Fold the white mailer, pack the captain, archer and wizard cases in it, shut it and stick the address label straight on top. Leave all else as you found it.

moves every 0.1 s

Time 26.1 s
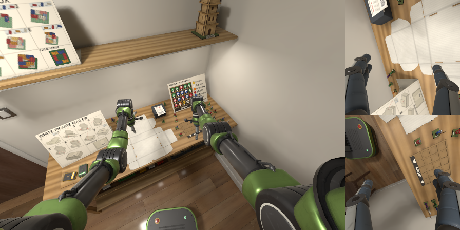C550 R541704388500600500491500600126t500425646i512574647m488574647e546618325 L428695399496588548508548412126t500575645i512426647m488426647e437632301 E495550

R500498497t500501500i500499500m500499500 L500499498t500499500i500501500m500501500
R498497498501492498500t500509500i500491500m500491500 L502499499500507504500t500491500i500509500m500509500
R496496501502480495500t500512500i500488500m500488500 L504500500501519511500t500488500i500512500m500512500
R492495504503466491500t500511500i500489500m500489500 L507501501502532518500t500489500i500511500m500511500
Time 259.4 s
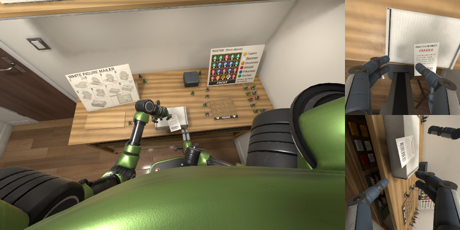C566 R520709310490550586494414550058t500461646i512536646m488536647e599636240 L478700334500600508599499512056t500537646i512464647m488464647e443653244 E488566

R528465493 L436490497520500503500
R522474495 L438490497519500503500
R513485497 L448492497517500503500
L460494498513500503500
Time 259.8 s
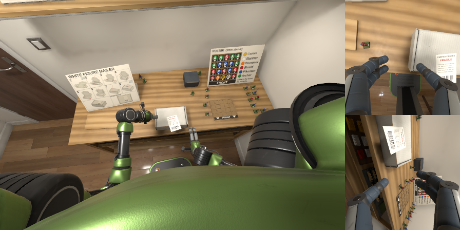C566 R529699308490550586494414550059t500461646i512538646m488537647e606628232 L457696334497595531599499512059t500539646i512462647m488462646e442652229 E488566

L477497499
L489499500
hold
hold
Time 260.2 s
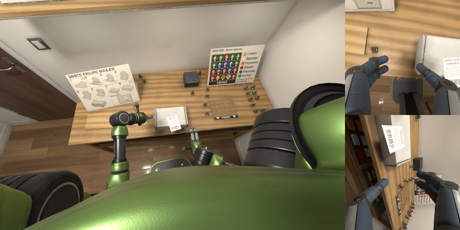C566 R529698308490550586494413550059t500461646i512538646m488537647e607628232 L451695334496593537599500512059t500539646i512462647m488462646e443652226 E488566

hold
hold
hold
L499500500
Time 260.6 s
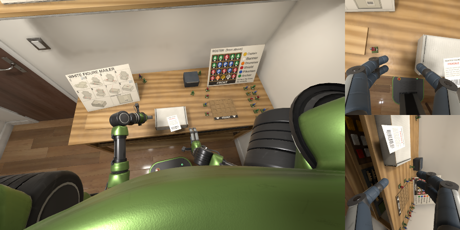C566 R529698308490550586494413549059t500461646i512538646m488537647e607628232 L451695334495593537599500512059t500539646i512462647m488462646e442652226 E488566

L499501501
hold
hold
hold
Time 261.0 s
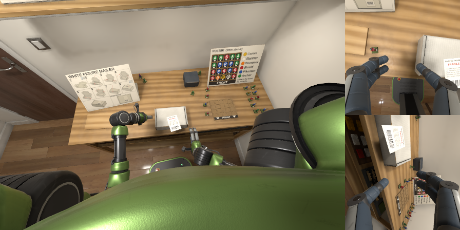C566 R529698308490550586494413549059t500461646i512538646m488537647e607628232 L451696334495593537599500512059t500539646i512462647m488462646e442652226 E488566

R491505501497498499500t500504500i500496500m500496500 L510503504496500499500t500496500i500504500m500504500
R483511502493496498500t500512500i500488500m500488500 L521506510491500499500t500488500i500512500m500512500
R474516505490495498500t500512500m500488500 L532508516485501498500t500488500i500512500
R470520506488494498500t500513500i500488500m500488500 L538510520482501498500t500496499i500503499m500503499
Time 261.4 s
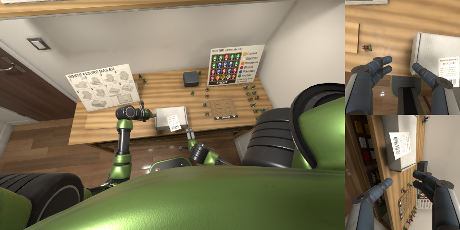C566 R523702309487557581490418556040t500471646i512528647m488528647e601632231 L459698338497597525599500511040t500529646i512472647m488472647e442653234 E488566

R468522507487493498500t500504499i500497500m500497499 L541512522481501497500t500486496i500511498m500511498
R468523509487493497500t500514495i500490497m500489497 L541515521480501497500t500496499i500503499m500502499
R471524511487493497500t500502500i500499500m500499500 L538521517480501497500t500486497i500511498m500511498
R474525514487494497500t500512497i500491498m500491498 L534526514481501498500t500504502i500499501m500499501
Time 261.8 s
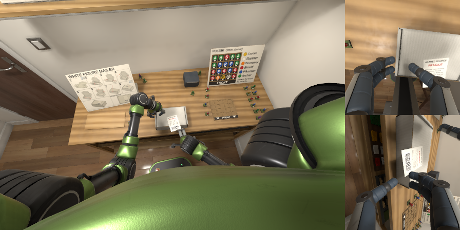C566 R512712312483570570482428568024t500480644i512522645m488521646e586641233 L473705344500600500599500510024t500519643i512478645m488478645e444651255 E488566

R482522514489495498500t500497502i500500501m500501501 L525527508484500498500
R488516513492496499500t500506498i500495499m500495499 L516523504488500498500
R495509507495497499500t500494502i500502501m500502501 L508519501
Rm500502501 L503514499
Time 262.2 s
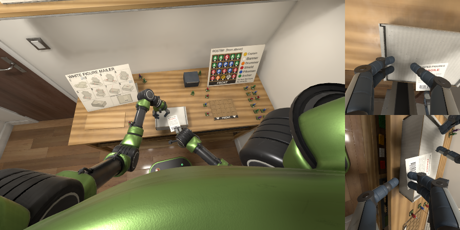C566 R508717316481576562478435573020t500482644i512519646m488519646e575646235 L479713346501599486600500510033t500526645i512475647m488475646e447648267 E488566

Rt500495502 L501509498
hold
hold
hold
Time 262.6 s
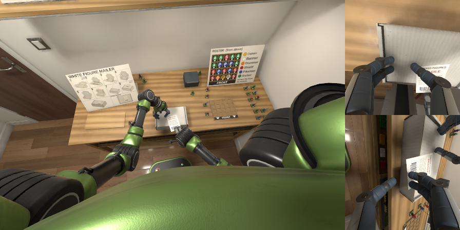C566 R508717317481577562477436573026t500478646i512521646m488521646e575646236 L479714347501599487600500510034t500526645i512475646m488475646e447648268 E488566

hold
Li500500501
R498499504 L499503499
R494499513
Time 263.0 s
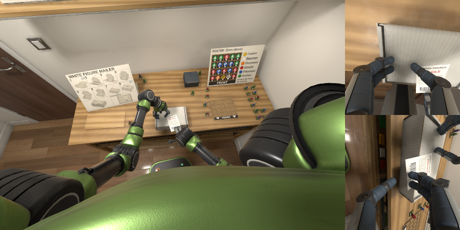C566 R508717318481577562478436573026t500478646i512521646m488521646e574646236 L479714347501599487600500510034t500526645i512475646m488475646e447648268 E488566

R492499520 L499504499i500500502
R492499522
R494499517t500505500i500496500m500496500
R496499510
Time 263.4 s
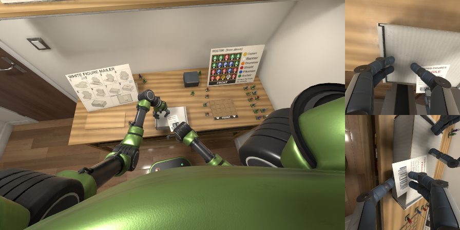C566 R505717325481577562478436573022t500480646i512519646m488519646e569649240 L479714347501599487599501510033t500526645i512476646m488475646e447648268 E488566

R498498504t500505500m500495500 L500504499
R500498500t500505500i500496500m500495500 Li500499502
R501498498t500505500i500496500m500495500
R501499496t500505500m500495500 Li500499502
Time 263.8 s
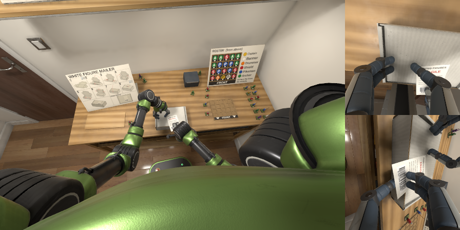C566 R505717325481577562478436573011t500486646i512515646m488514646e568649240 L479714347501599487599501510033t500526645i512475646m488475646e447648268 E488566

R501498496t500505500i500496500m500495500
R501498496t500505500i500496500m500495500 Li500499502
Rt500505500i500496500m500495500
Rt500505500i500496500m500498500
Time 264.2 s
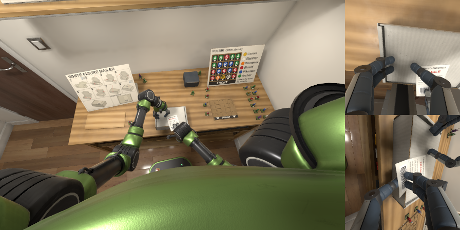C566 R505716324481576562478436573003t500491646i512511646m488511647e569648240 L479714347501599487599501510033t500526645i512475646m488475646e447648268 E488566

Rt500501500i500496501m500500499 Li500498502
Rt500502499i500499500m500497499
Rt500512494i500492496m500488495
Rt500523486i500484491m500481491
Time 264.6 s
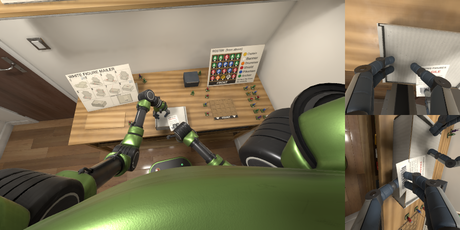C566 R505716324481576562478435573000t500494645i512510646m488510647e569648240 L479714347501599487599501510033t500526645i512475647m488475646e447648268 E488566

R500497500t500528481i500478487m500476487
R500493501t500525483i500478488m500475487
R499488502t500523485
R498483505t500522487i500478489
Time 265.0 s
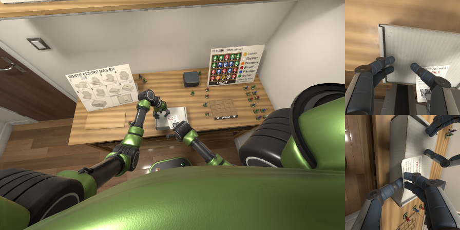C566 R505713325481576562478435573000t500497643i512509645m488508646e569649240 L480714346501599487599501510033t500526645i512476647m488475646e447648268 E488566

R497479507t500521487
R497477510m500477488 Li500497502
R497481509
R498488506
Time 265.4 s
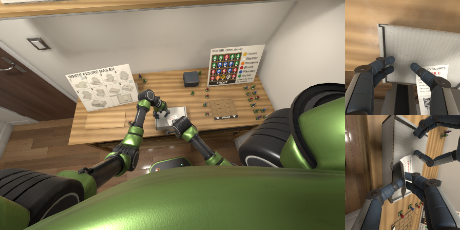C566 R504706328481576562478436573000t500497642i512508645m488508646e567649241 L479714347501599487599501510033t500526645i512475647m488475646e447648268 E488566

hold
hold
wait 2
Li500497502
hold
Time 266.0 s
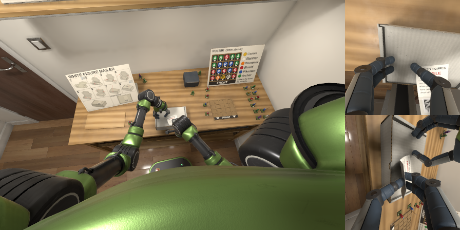C566 R504705329481577562478436573000t500497642i512508645m488508646e566649242 L479714347501599487600501510033t500526645i512475647m488475646e447648268 E488566

R499501500 Li500496502
hold
Rt500520488i500478488m500476487
hold
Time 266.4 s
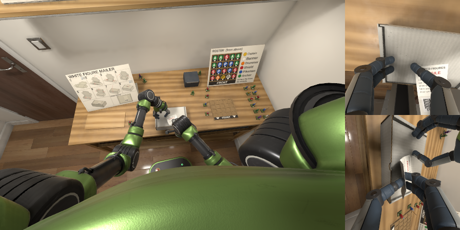C566 R504706329481576562478436573000t500497643i512508645m488508646e566649242 L479714347501599487600501510033t500526645i512475647m488475646e447648268 E488566

hold
R499493504
R498487507
R496481511
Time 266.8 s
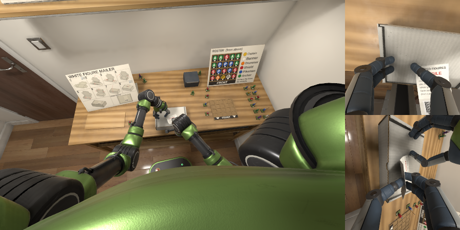C566 R503703330481577562477436573000t500497643i512508645m488508646e565650242 L479714347501599487600501510033t500526645i512475647m488475646e447648268 E488566

R496479512
R495478513
R496478513
R495478513
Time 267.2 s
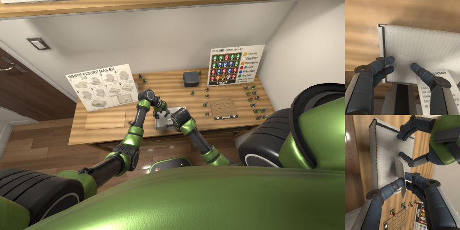C566 R502695335481577562477436573000t500497643i512508645m488508646e562651246 L480714347501599487600501510033t500526645i512475647m488475646e447648268 E488566

R496478512t500519489
R497480509
R498483506
R499489504
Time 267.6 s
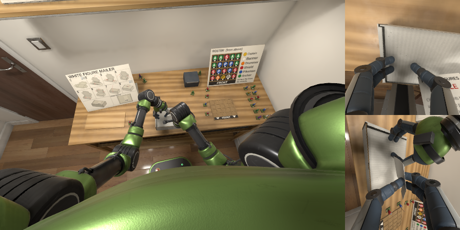C566 R501688338481577562478436573000t500497643i512508645m488508646e558652249 L480714347501599487600501510033t500526645i512475647m488475646e447648268 E488566

R499494502
Li500496501
hold
R500500499
Li500495502
hold
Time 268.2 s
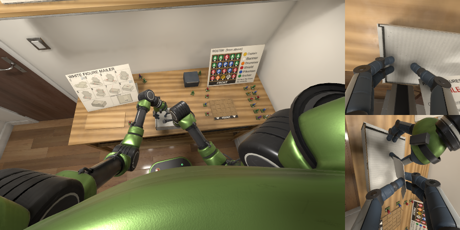C566 R501687338481577562478436573000t500497643i512508645m488508646e558652250 L480714347501599487600501510034t500526645i512475646m488475646e447648268 E488566

Rt500519490i500478487m500476486
R500500499
Li500496503
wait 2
L496495499502500500500
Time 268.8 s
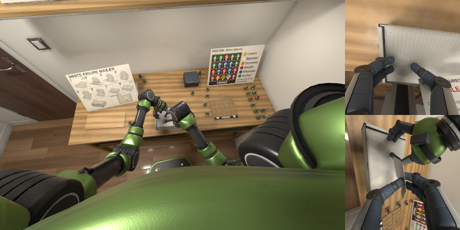C566 R501687338481577562478436573000t500497643i512508645m488508646e558652250 L479714347501599487600501510033t500526645i512475647m488475646e447648268 E488566

R500500499501500500500 L493487500505500500500
R500502500505501501500 L490478507507500500500
R501504500511503502500 L490474515508500500500i500502499
R502508500517506504500 L491476523508500500500i500503498
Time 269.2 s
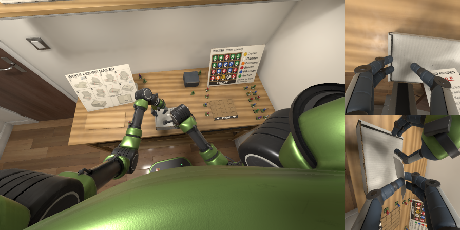C566 R501688338482571568480430568000t500497643i512508645m488508646e560651247 L477707350501600495600500510035t500526645i512472648m488475646e446649265 E488566

R502510501521507505500 L492481528509500501500i500503498
R502511503523507505500 L494486526509500501500
R502511504523507505500t500518490i500477486m500475486 L495490520508500501500
R501511504523507505500 L497494511
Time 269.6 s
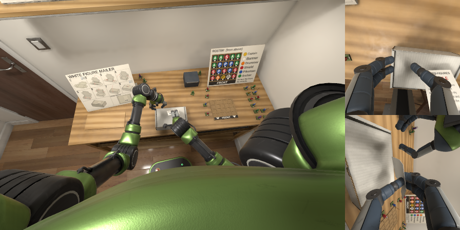C566 R502692341486549586490413548000t500497643i512508645m488508646e569649241 L474702359500600505600500510034t500526645i512475647m488475646e446648268 E488566

R501510503522507505500
R500508502519506504500 L500499500501500500500
R500506501515504503500
R500504500509502502500
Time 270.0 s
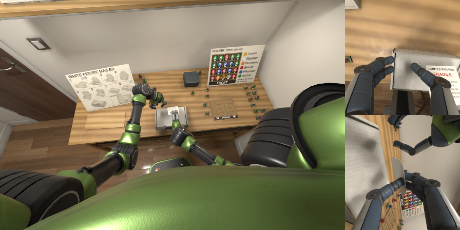C566 R502694342490528596497404528000t500497643i512508645m488508646e574648241 L474702360499600507600500510034t500526645i512475647m488475646e446647269 E488566

R500502499
hold
hold
R500507500500502500500
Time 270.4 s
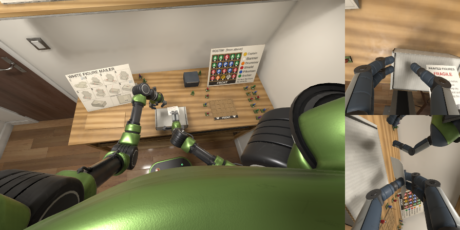C566 R502695342491526596498403526000t500497643i512508645m488508646e575648242 L474702360500600507600500510034t500526645i512475647m488475646e446647269 E488566

R500515502500504500500
R499520503500505500500
R499520502500504500500
R500519497497503500500t500517491m500475485
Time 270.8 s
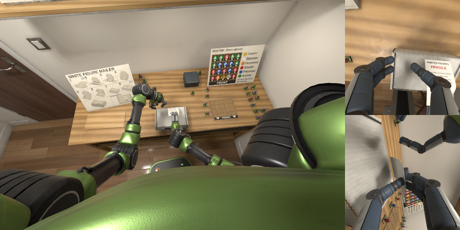C566 R502702343496526596499403526000t500497643i512508645m488508646e572649244 L474702360500600507600500510034t500526645i512475647m488475646e446647269 E488566

R501517492494502500500 L502500499
R501515489491501499500 L514502499
R501514488490500499500 L528504499498501501500
R501513490489500499500 L541506500
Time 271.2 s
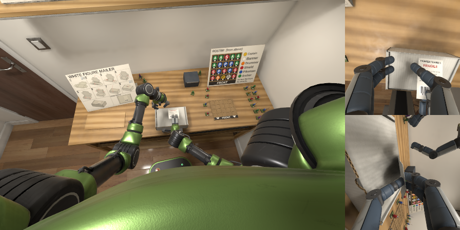C566 R503708340497536593499407536000t500497643i512507645m488508646e571649245 L480703360499600505600501509034t500526645i512475647m488475646e447647270 E488566

R501512492489500500500 L549509500497501501500
R501510496489500500500 L551513498497500500500
R500508498489500500500 L548517495497500500500
L534520491498500500500
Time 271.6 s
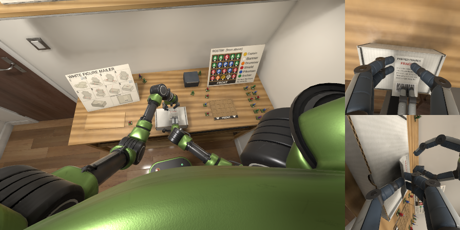C566 R503712338497549587499413549000t500497643i512507645m488508646e569649244 L498708359498600501600502509034t500526645i512475647m488475646e453644274 E488566

L519521488498500500500
L507518491
L502514495
L500510498
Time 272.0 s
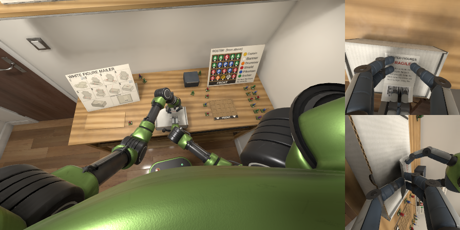C566 R503712338497550587499413550000t500497643i512507645m488508646e568650245 L501714357498600500600502509033t500525645i512475647m488475646e455644275 E488566

L499509498
hold
R499500499 Lt500503501i500501500
hold
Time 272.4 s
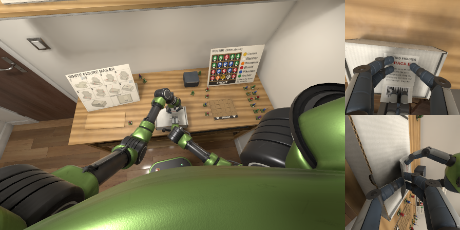C566 R503712339498550587499413550000t500497643i512507645m488508646e568650245 L502714357499600501600501509032t500524644i512474646m488475646e455644276 E488566

Lt500504502
Li500501501
Rt500513494i500482490m500480489 Lt500505502
Rt500504498i500494497m500493497
Rt500499500i500501500m500501500 Li500502501
